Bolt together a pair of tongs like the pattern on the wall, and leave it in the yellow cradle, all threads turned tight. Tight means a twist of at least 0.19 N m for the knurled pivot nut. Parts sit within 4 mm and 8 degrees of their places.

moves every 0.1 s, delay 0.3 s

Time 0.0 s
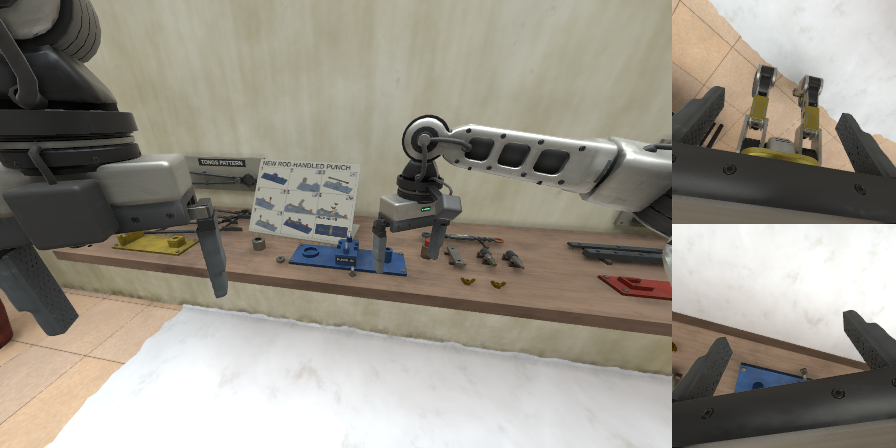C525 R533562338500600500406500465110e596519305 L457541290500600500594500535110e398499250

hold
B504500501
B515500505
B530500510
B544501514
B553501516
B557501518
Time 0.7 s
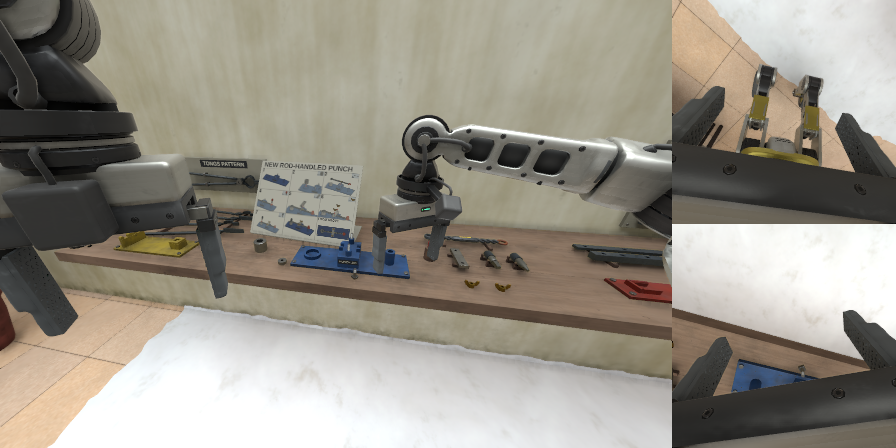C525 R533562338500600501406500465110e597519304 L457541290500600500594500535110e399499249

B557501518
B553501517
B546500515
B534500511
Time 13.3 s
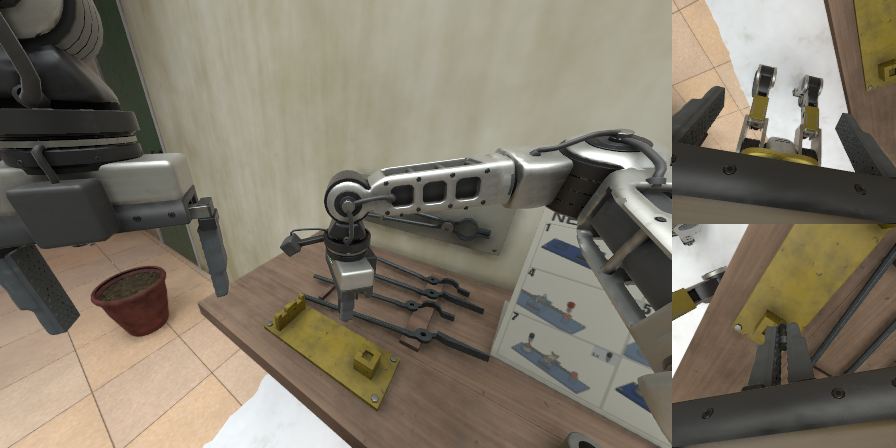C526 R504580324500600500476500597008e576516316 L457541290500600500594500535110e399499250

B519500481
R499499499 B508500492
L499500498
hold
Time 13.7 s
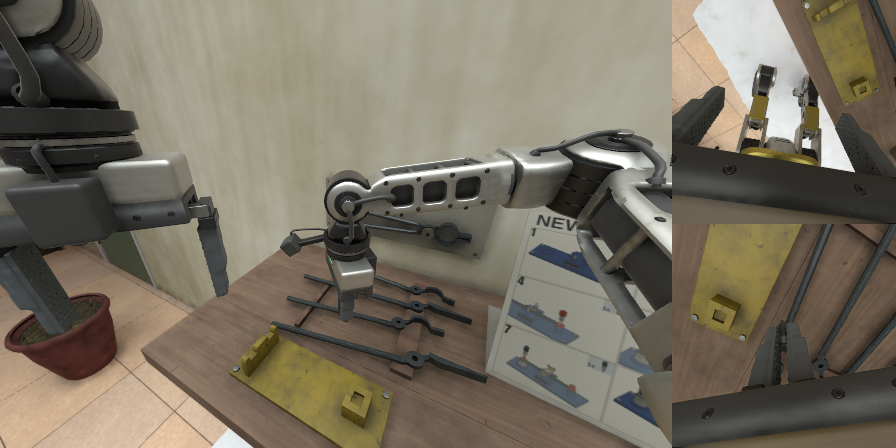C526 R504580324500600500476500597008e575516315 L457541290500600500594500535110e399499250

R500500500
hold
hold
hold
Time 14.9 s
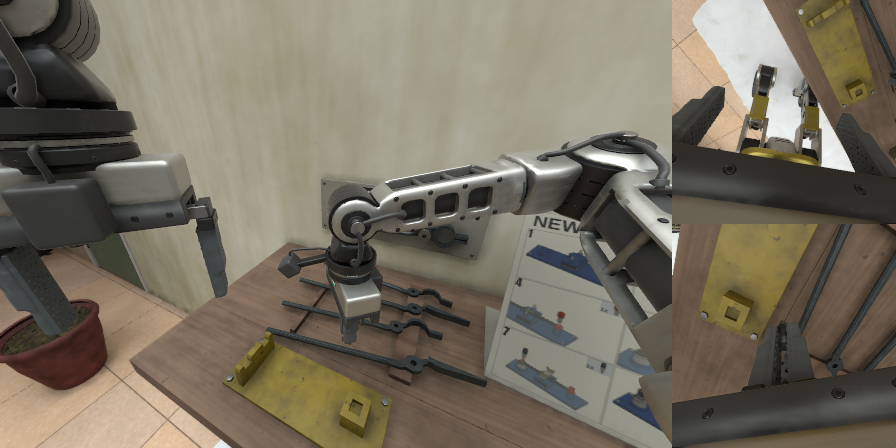C525 R505583314500600501474499596008e577517316 L457541290500600500594500535110e398499250

R502518482500499500500
R501517491
R500513496
R500508499
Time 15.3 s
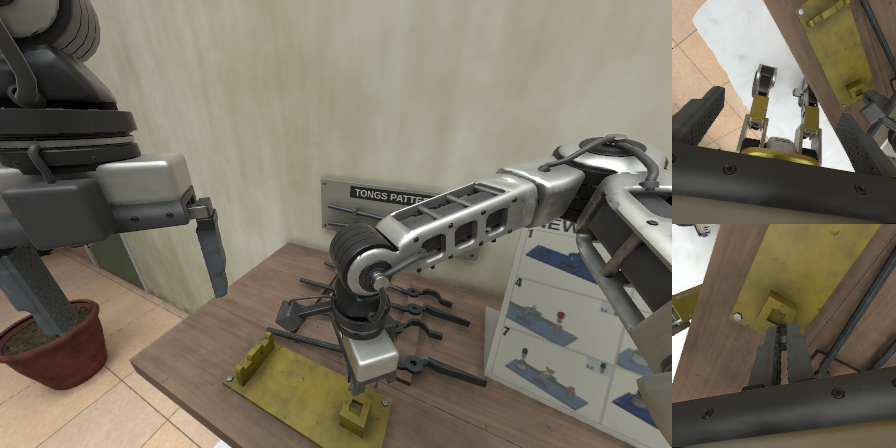C525 R507591300500600500470500596008e576518316 L457541290500600500594500535110e398499250

R500504500
hold
hold
hold
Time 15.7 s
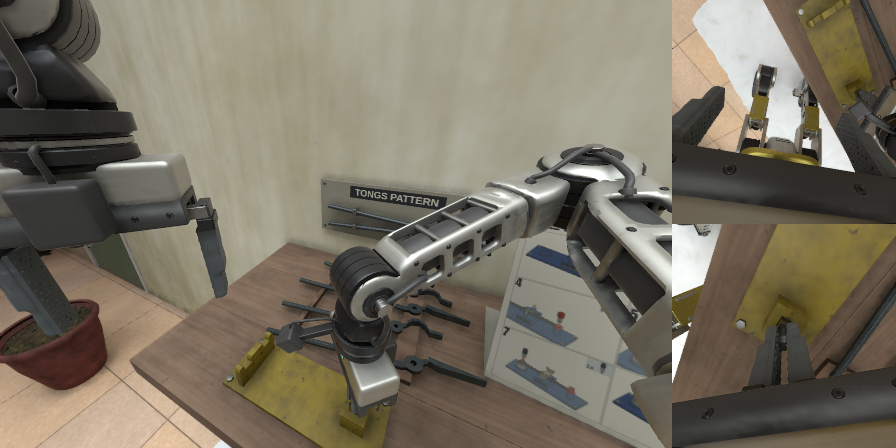C525 R507596298500600500470500595008e574520318 L457541290500600500594500535110e398499250

R500500501
R500501501
R500502500
R500503500
R500504500
R500504500
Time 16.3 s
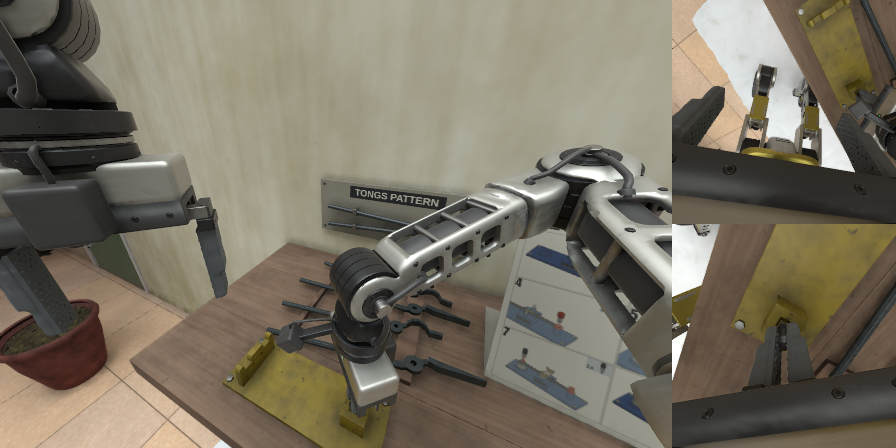C525 R507596298500600500470500595008e574521318 L457541290500600500594500535110e398499250

R500505500
R500505500
R500503501
R500502501
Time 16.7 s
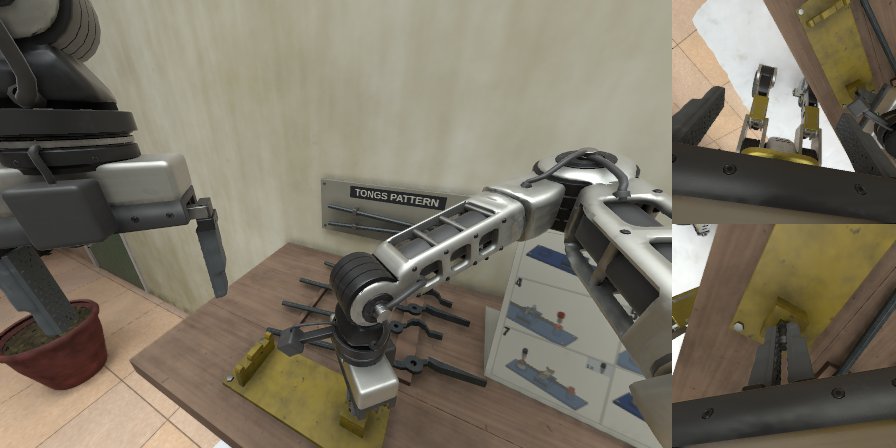C525 R507598298500600500470500595008e574521318 L457541290500600500594500535110e398499250

hold
hold
R500501500500500500520
hold
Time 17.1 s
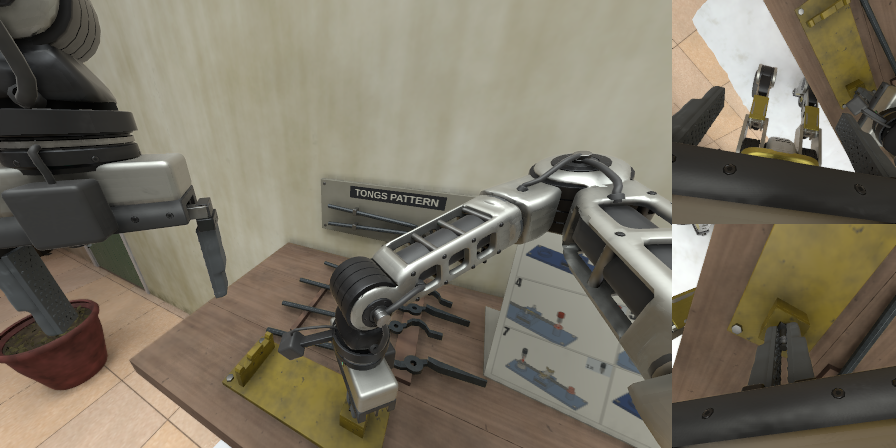C525 R507599298500600500470500595008e573522318 L457541290500600500594500535110e398499250

hold
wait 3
R500495500
R500489501
R502483507500502500500
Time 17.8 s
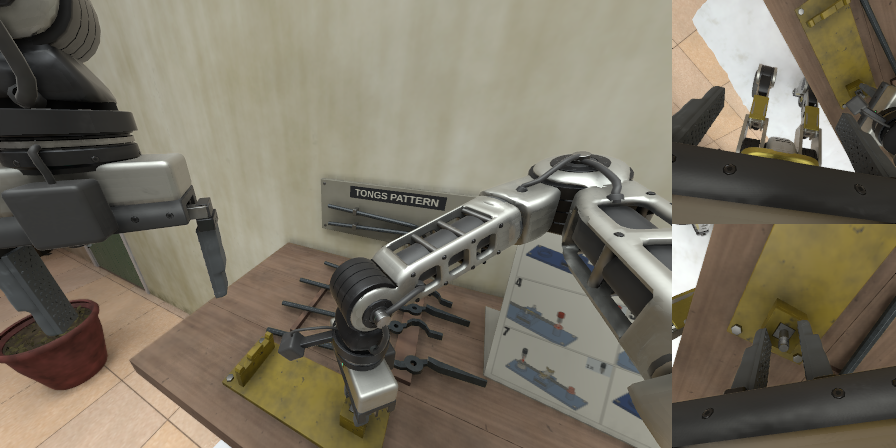C525 R507599298500600500470500595028e573522318 L457541290500600500594500535110e398499250

R504481514500506500503
R508483525500510500500
R510488535500514500504
R512496542500517500500e516501493
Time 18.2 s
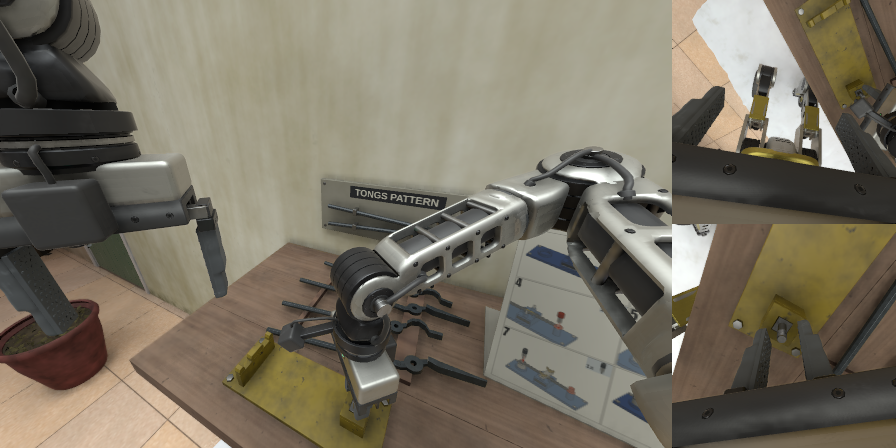C525 R508595300500600500471500596028e575521317 L457541290500600500594500535110e398499250

R514502546500519499507
R515506548500519499500
R515509547501519500505
R513508543501517500500
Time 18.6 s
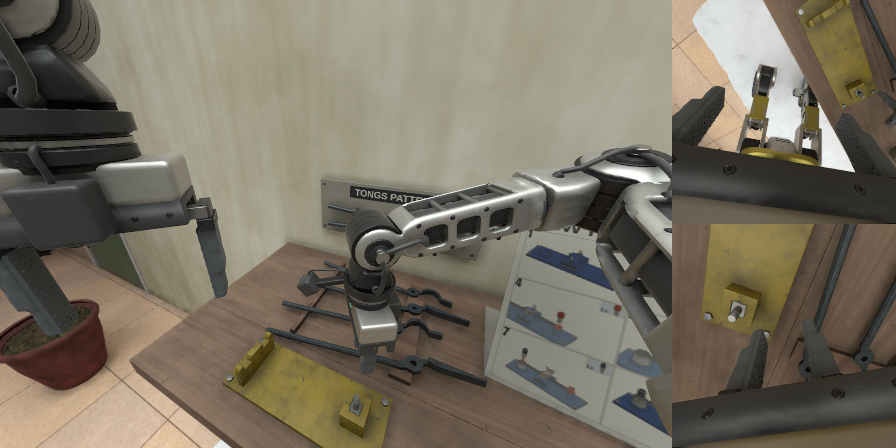C525 R512590314499600500491500600035e583520314 L457541290500600500594500535110e398499250

R510506536501514500500
R507504526501510500500
R505503516500507500500
R502502507
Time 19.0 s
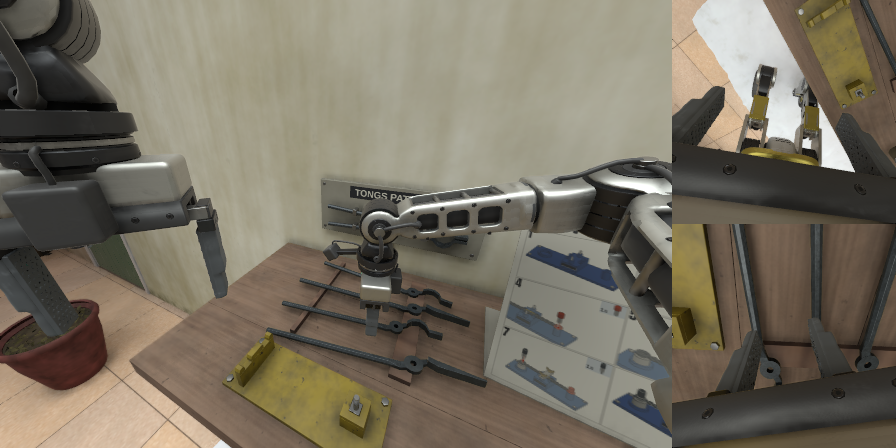C525 R518593334500600500519500598047e586524313 L457541290500600500594500535110e398499250

R500500502
hold
hold
R500500500
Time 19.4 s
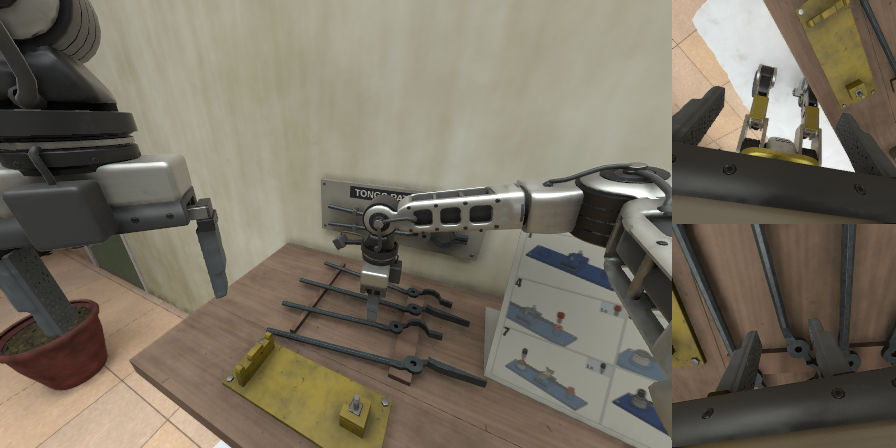C525 R521594342500600499530501595047e585525314 L457541290500600500594500535110e398499250

hold
R500502500500500500496
R500506499
R500513499500500500492
R499520498e498505502
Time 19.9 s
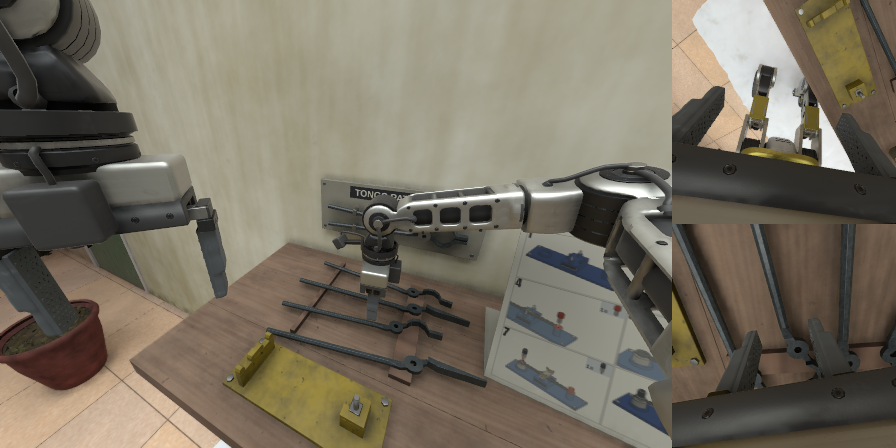C525 R521594342500600500530500596047e585525314 L457541290500600500594500535110e398499250

R499523498500499500495e496505503
R499522499
R500518499
R500512500
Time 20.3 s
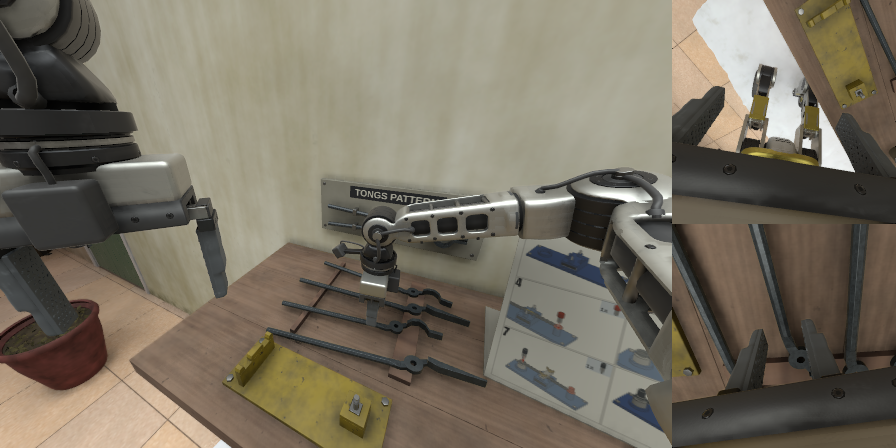C525 R520602341500600500529500596030e584527315 L457541290500600500594500535110e398499250

R500506500
R500503500
hold
hold
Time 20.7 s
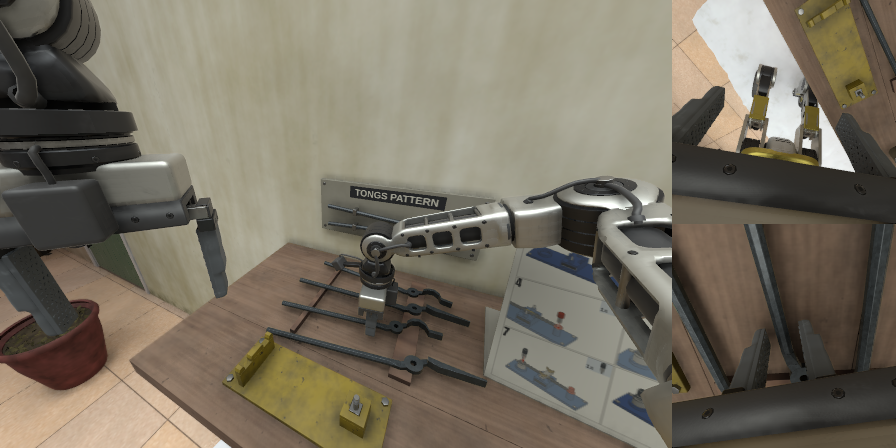C525 R520608341500600500529500596030e584529316 L457541290500600500594500535110e398499250

R500499500500500500470
hold
hold
R500500500
hold
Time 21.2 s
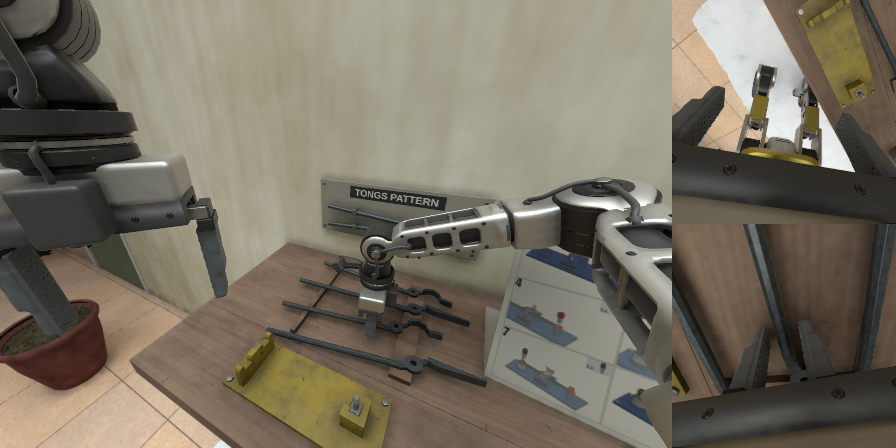C525 R520608341500600500529500596027e583529316 L457541290500600500594500535110e398499250

hold
R500496500
R500491500
R499481500
R500474500
R500470501
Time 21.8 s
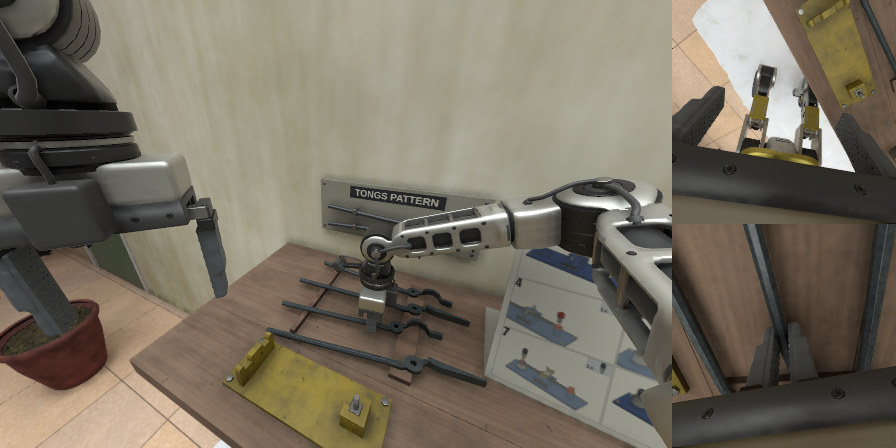C525 R520608341500600499529500596011e584529316 L457541290500600500594500535110e398499250

R500472500
R499478500
R500486500
hold
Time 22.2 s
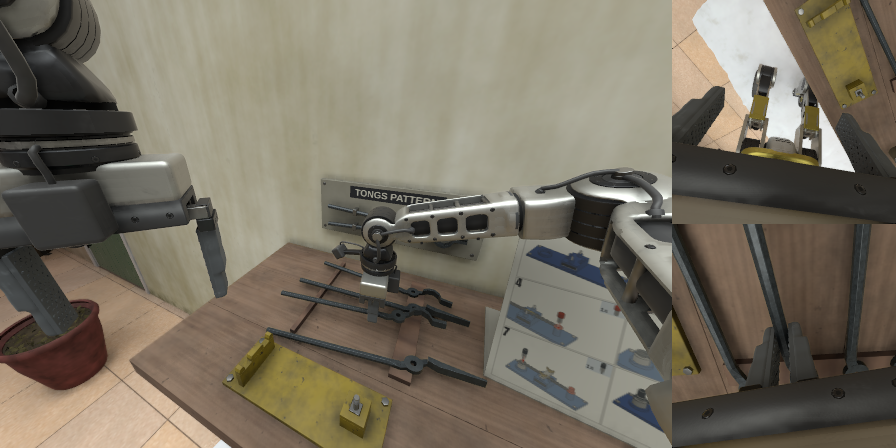C525 R520598341500600500529500596011e585526314 L457541290500600500594500535110e398499250

R500498500
hold
hold
hold
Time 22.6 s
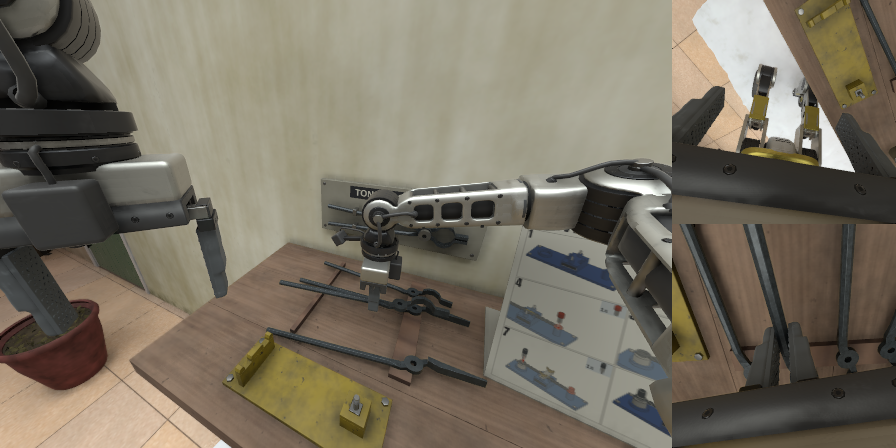C525 R520592341500600500529500596011e586524313 L457541290500600500594500535110e398499250

R496499495
R493498489501501500500
R487498480501502500500e494493501
R481498472500502501500e489493503
R477498464500502501500e486492504
R474498459500503501500
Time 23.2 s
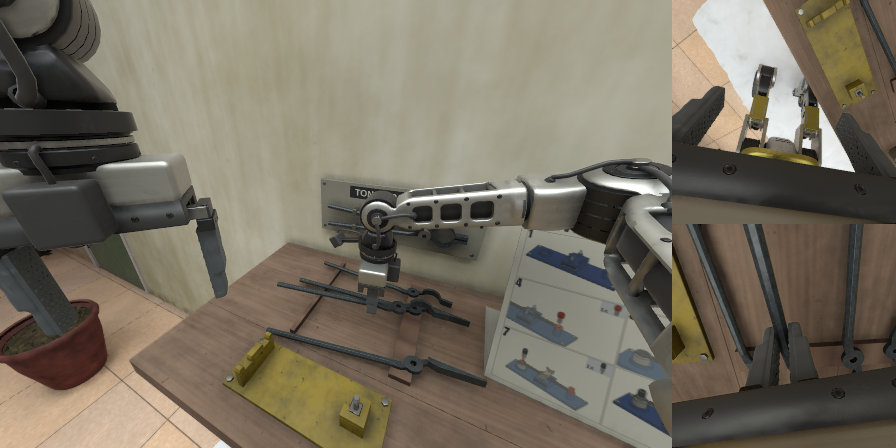C525 R519592339500600500529500596011e585524314 L457541290500600500594500535110e398499250

R473498458499503500500
R473498459499503500500
R476500462
R479501466500502501500
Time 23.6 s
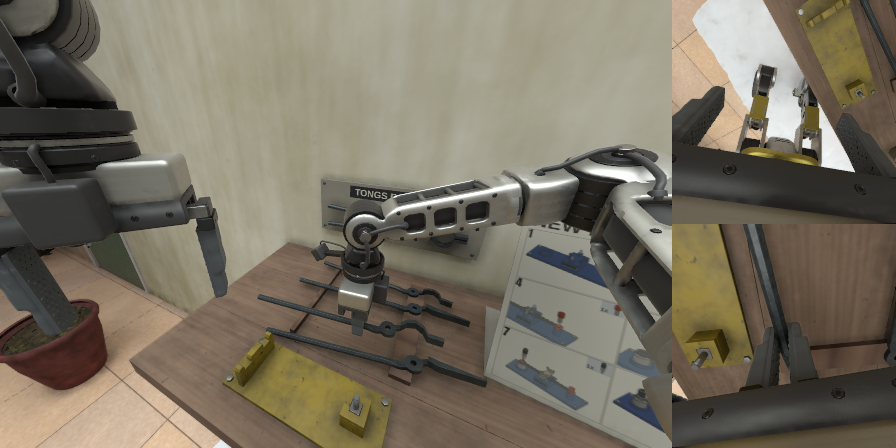C525 R509591324500600500533500594011e579520315 L457541290500600500594500535110e398499250

R483501474
R487501481
R492501488
R495501492
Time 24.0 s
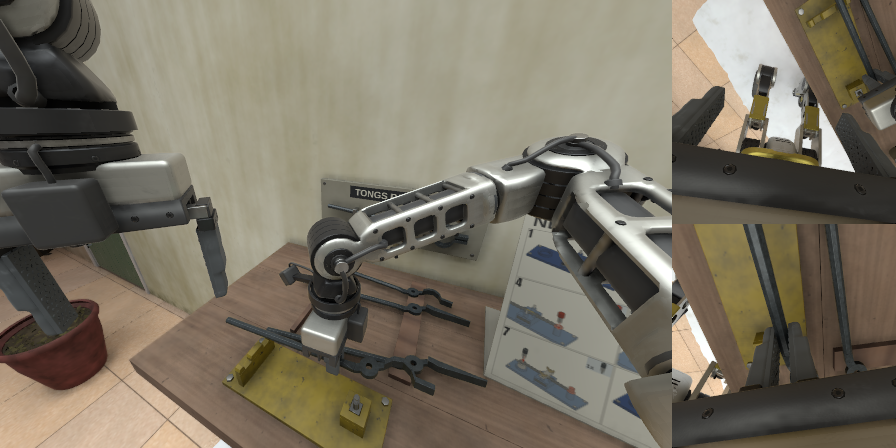C525 R499592307500600500537500593011e567517319 L457541290500600500594500535110e398499250

hold
hold
hold
R500500500
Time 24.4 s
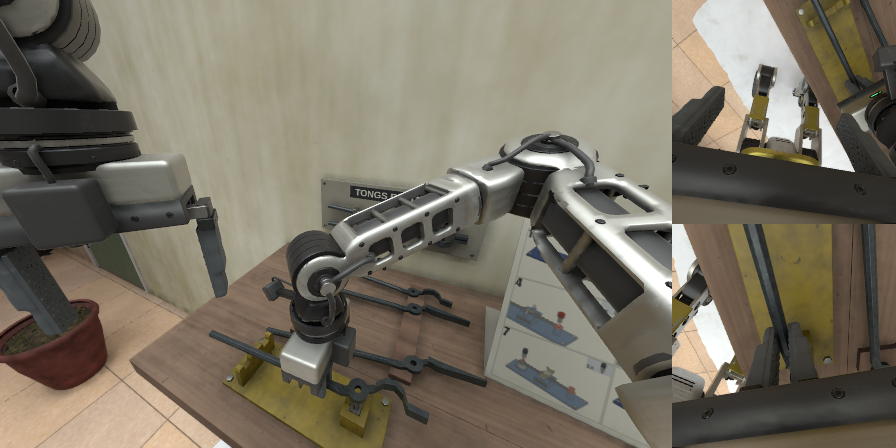C525 R495592301500600499537501593011e561517320 L457541290500600500594500535110e398499250

R500501500
R500503500e498497499
R500504500501500500500e498499500
R500505500e498502501
R500506500e498503501
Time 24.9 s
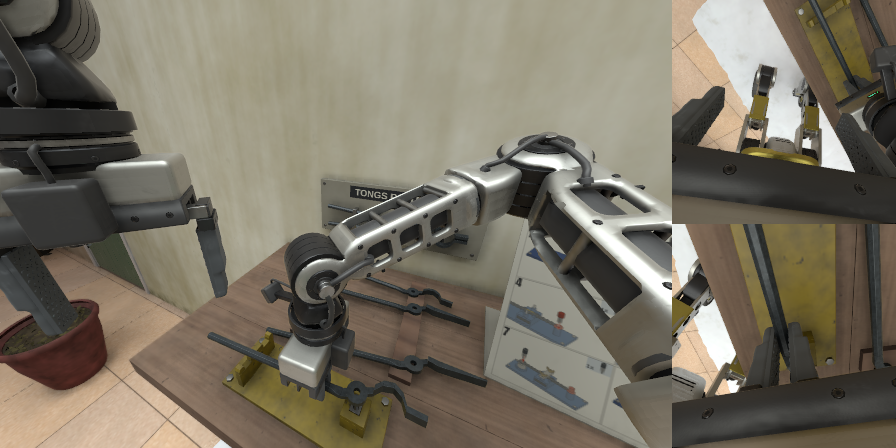C525 R494593301500600499537501593011e561517320 L457541290500600500594500535110e398499250

R500505500e500503501
R500503500e499501500
R499501500
hold
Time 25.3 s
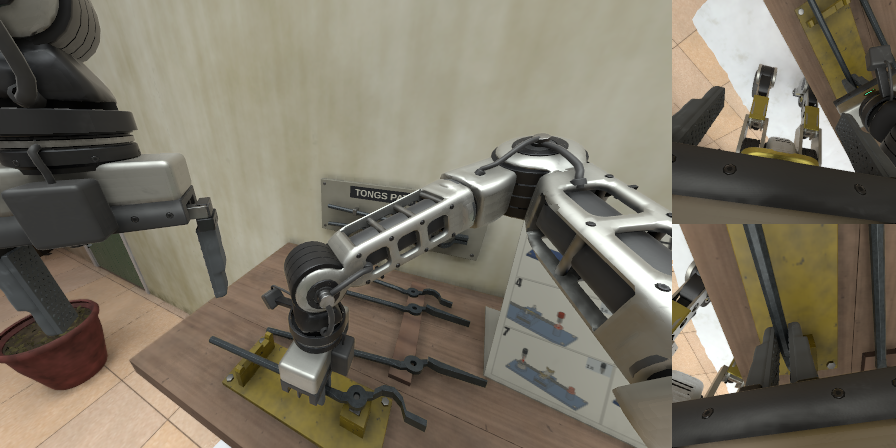C525 R494596301500600500537500593011e560518320 L457541290500600500594500535110e398499250

R499499500
R500499499
R501499499
R502500500
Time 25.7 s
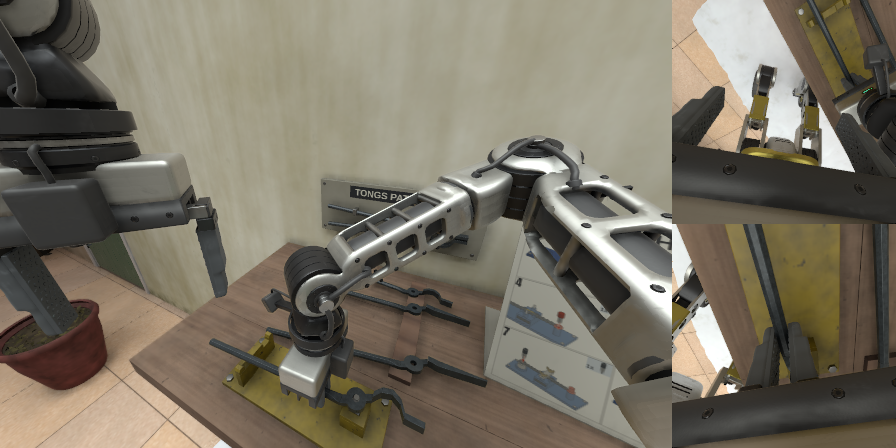C525 R494597301500600500537500593011e560518320 L457541290500600500594500535110e398499250

hold
R500499501
R499499502
hold
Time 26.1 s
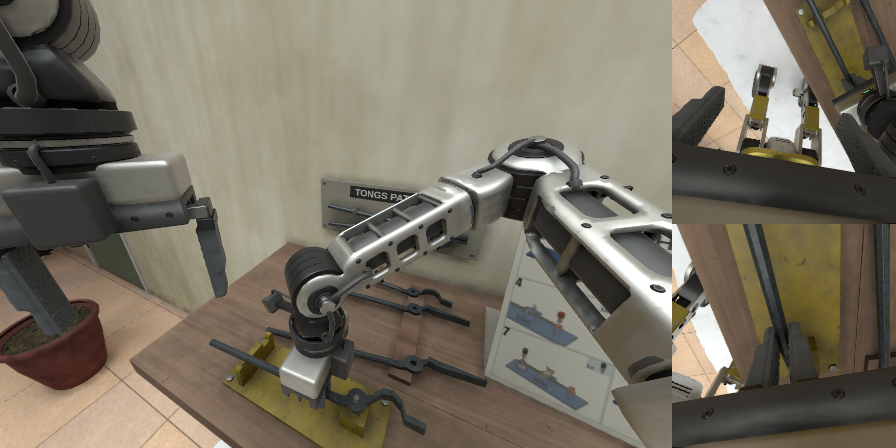C525 R495597301500600500537500593011e560518320 L457541290500600500594500535110e398499250

R499500500
R498500499
R499502499
R499503500
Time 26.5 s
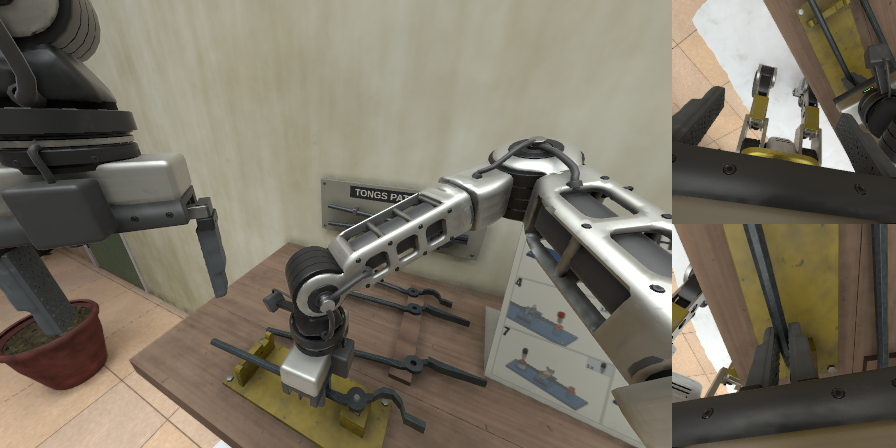C525 R495597301500600500537500593011e560518320 L457541290500600500594500535110e398499250

R500506500
R500509500
R500510500
R501504500
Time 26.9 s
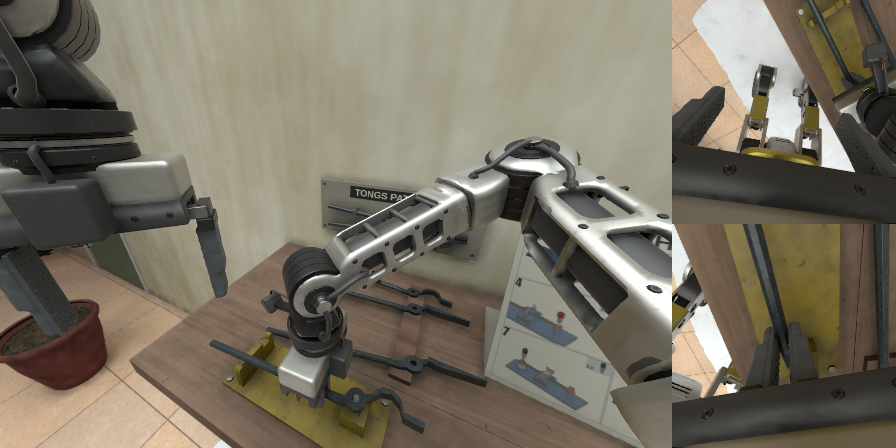C525 R494597301501600500537500593011e559518320 L457541290500600500594500535110e398499250

hold
hold
hold
R501501500499500499517
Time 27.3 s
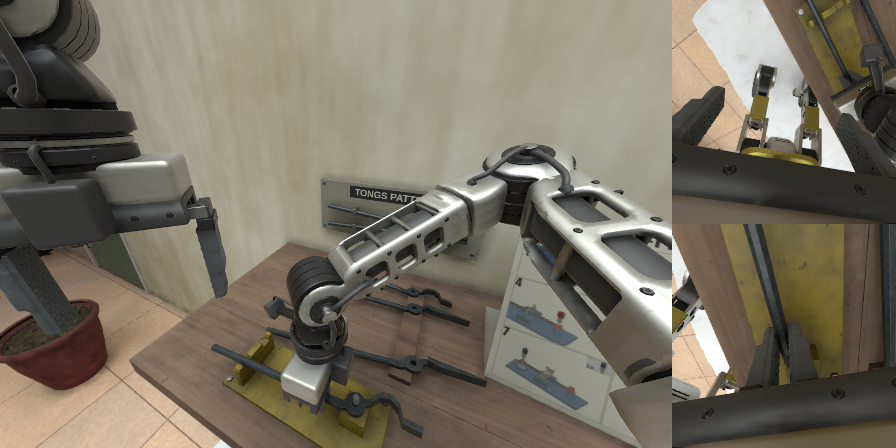C525 R494600301499600500537500593011e559520321 L457541290500600500594500535110e398499250

hold
hold
R500500499500500499500
hold
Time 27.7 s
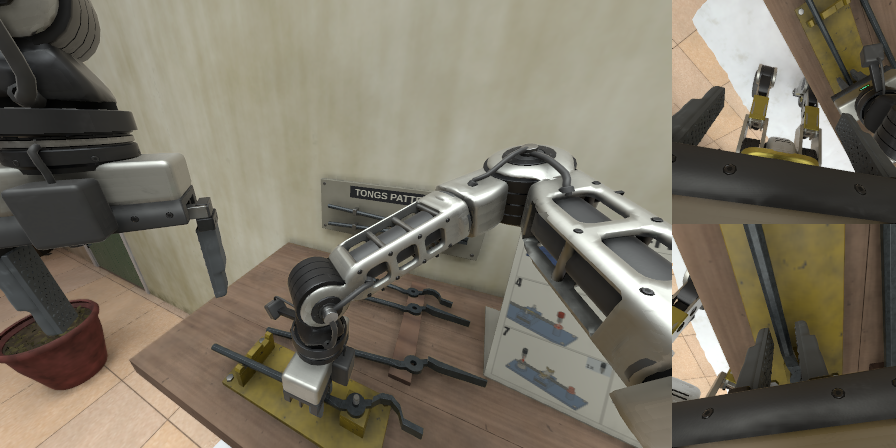C525 R494601301499600500537501593028e560520321 L457541290500600500594500535110e398499250

R500500500
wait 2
R500495500
R500490501
R502483504
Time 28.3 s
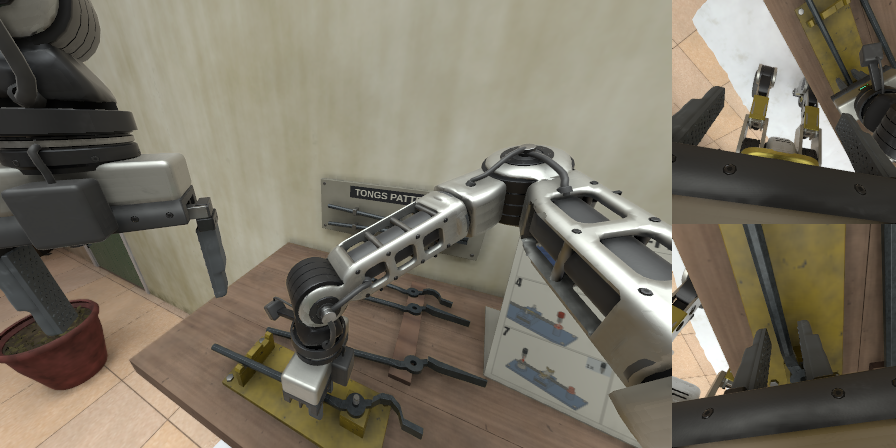C525 R494601301500600500537500593028e559520321 L457541290500600500594500535110e398499250

R505479509500501500500
R511479518500502500500
R516483528500502500504
R521490536500502500500
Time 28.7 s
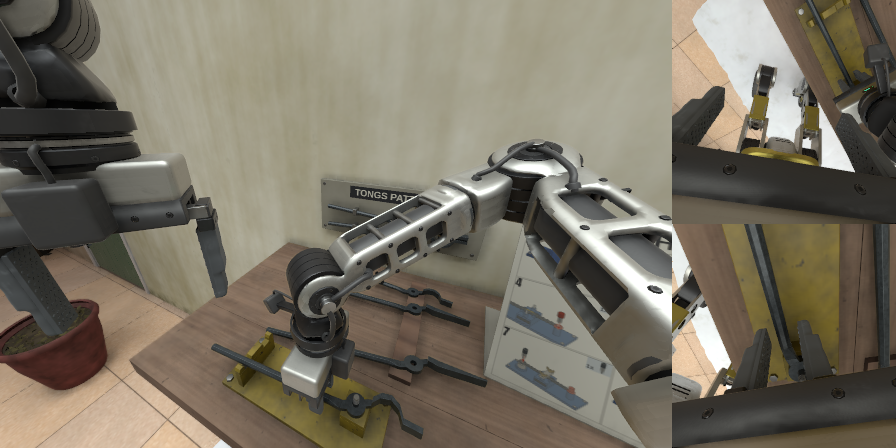C525 R495597302500600500537500593028e561518320 L457541290500600500594500535110e398499250

R525496542500503500511e528502492
R526500544500504499500e525505493
R526502544500503499511e522507494
R526505544500503500500
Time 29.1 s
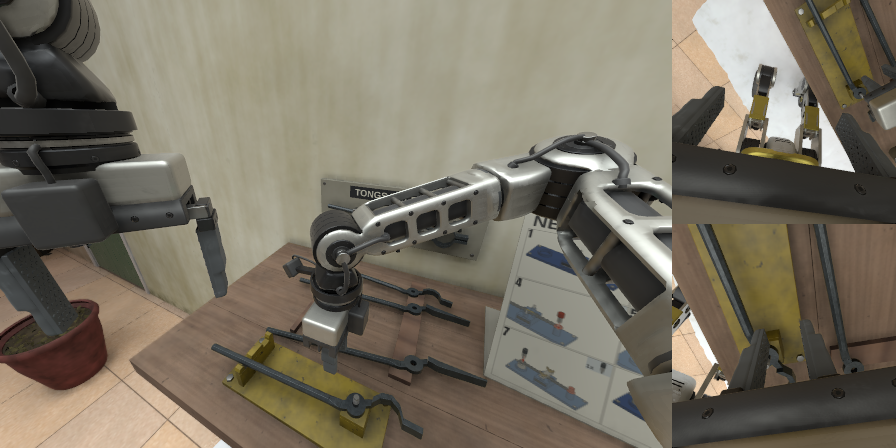C525 R501589313499600500540500592032e572518318 L457541290500600500594500535110e398499250

R526505545501503500511
R527505545501503499500
R526505544501504500511
R526506544500504500500
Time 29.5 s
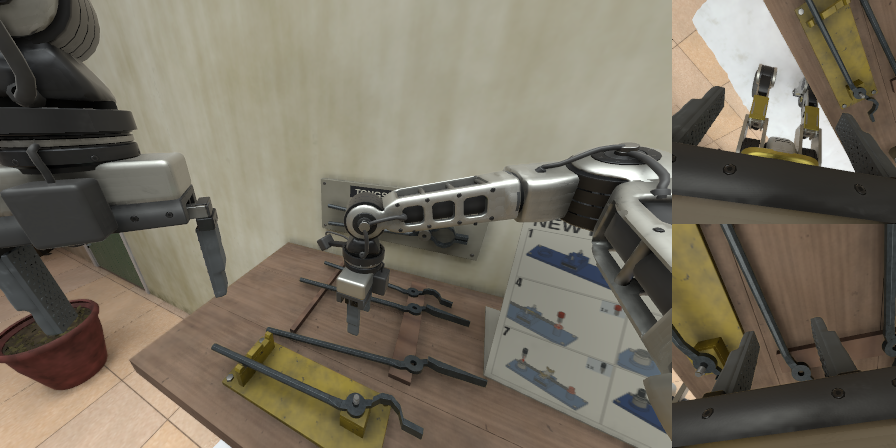C525 R513590332499600499545501589052e581520315 L457541290500600500594500535110e398499250

R526505544500503500508
R523504539501503500500
R519503533501503500503
R513503524
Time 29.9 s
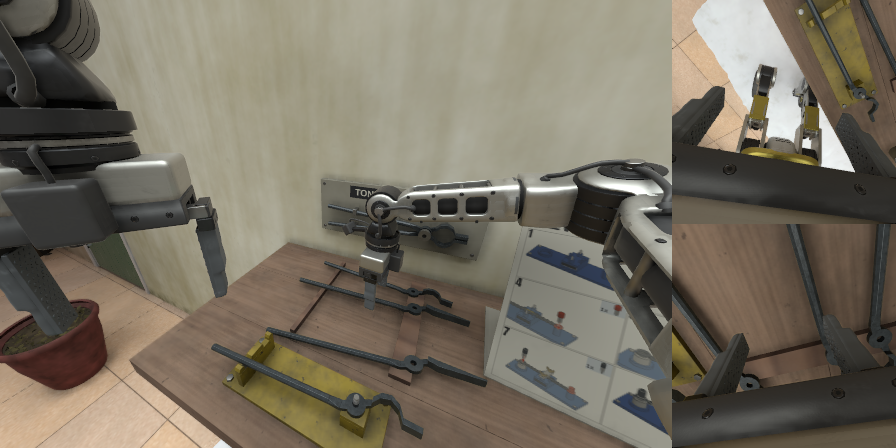C525 R526593354500600499550501587082e584525314 L457541290500600500594500535110e398499250

R508502515
R503501507
hold
hold
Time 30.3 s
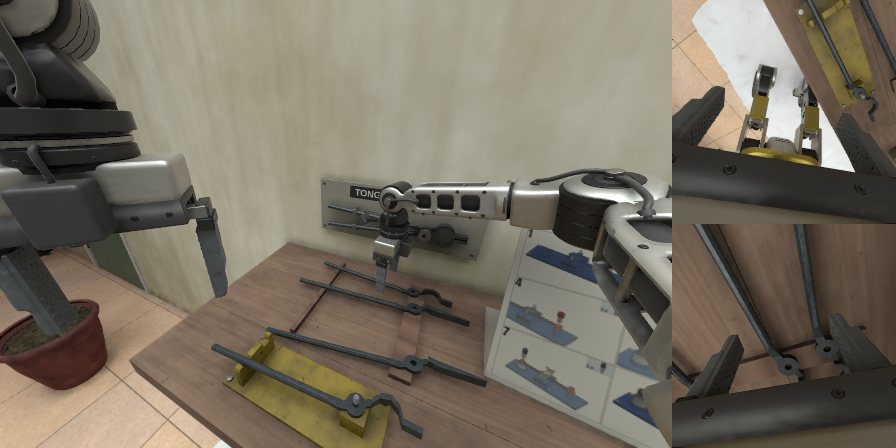C525 R533594366499600499553501585085e583527315 L457541290500600500594500535110e398499250

R500499500
hold
hold
R499503502500500500491
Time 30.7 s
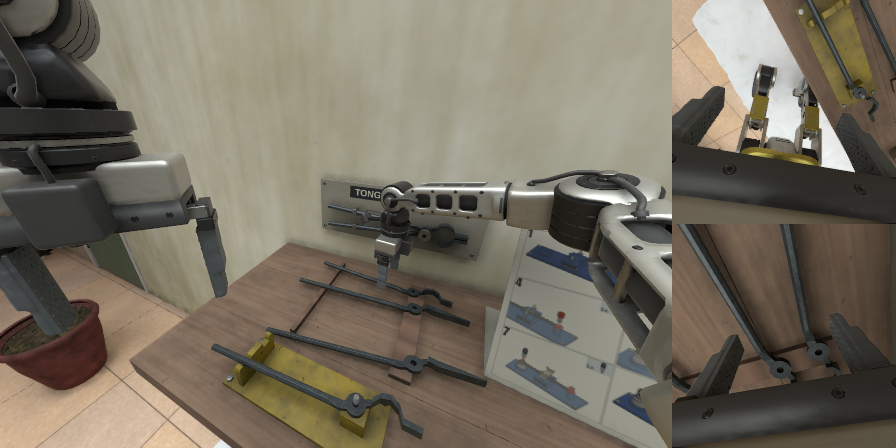C525 R534594368500600500553500585085e582527316 L457541290500600500594500535110e398499250

R498506505500500500468
R497510510
R497514513500500500481
R497518514
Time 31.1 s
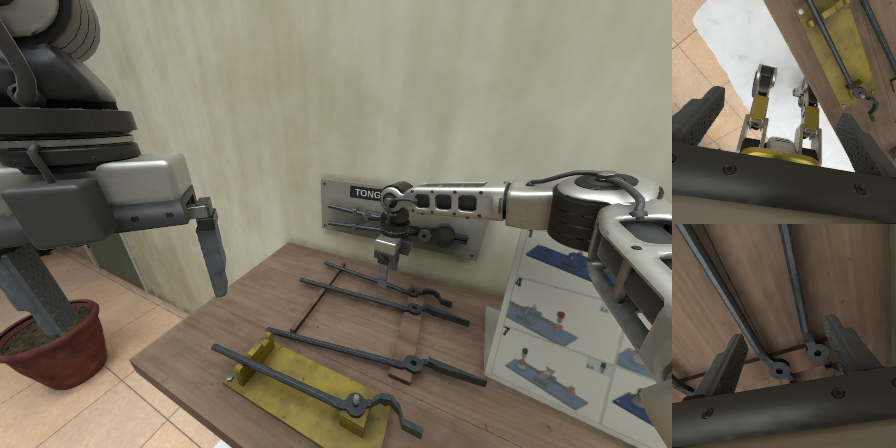C525 R534595369500600500553500585061e582528316 L457541290500600500594500535110e398499250

R497519513500499500496e485506506
R497518508e488506505
R498516504
R500511502
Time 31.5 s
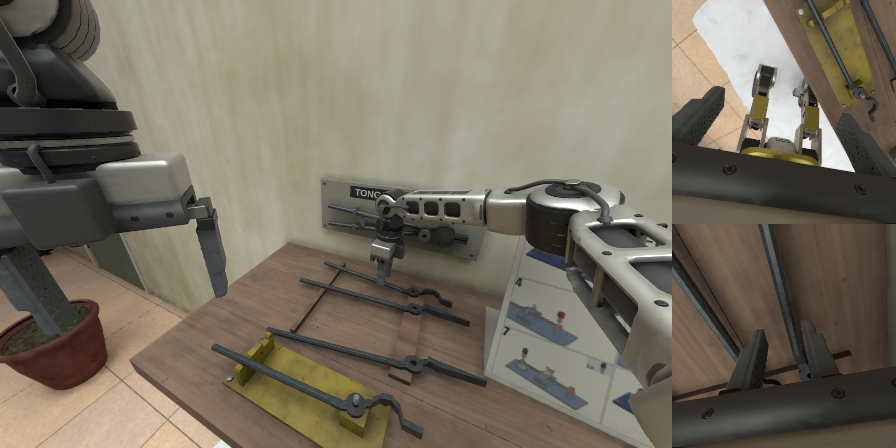C525 R532602375500600500552501585030e575531319 L457541290500600500594500535110e398499250

R500506501
R500503500
hold
hold
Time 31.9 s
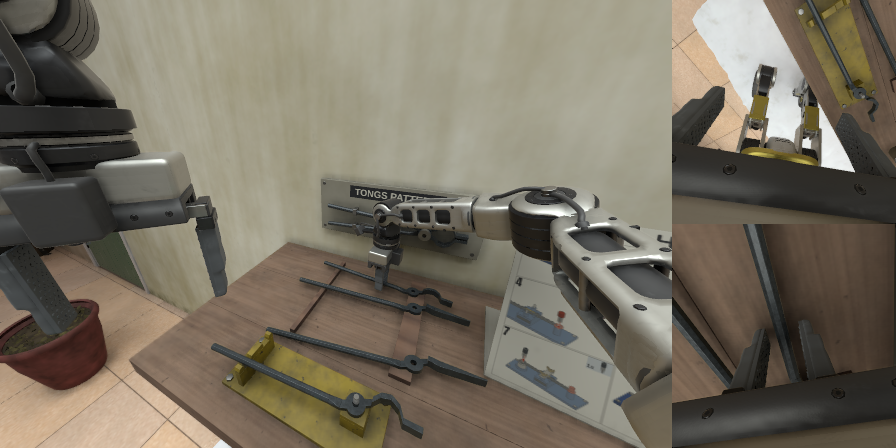C525 R532607376500600500552501586030e573533320 L457540290500600500594500535110e398499250

R500500500500500500470
hold
hold
hold
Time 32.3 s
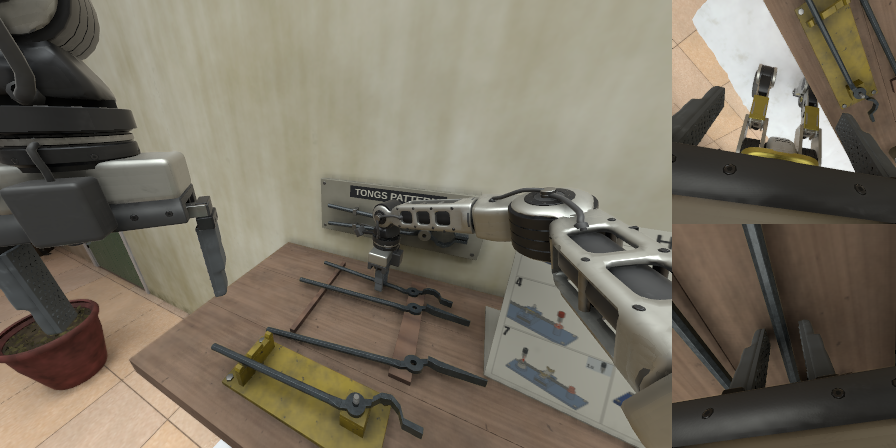C525 R532608376500600500552500586030e574534320 L457540290500600500594500535110e398499250

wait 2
R500495500
R500490499
R499481498
R498474496
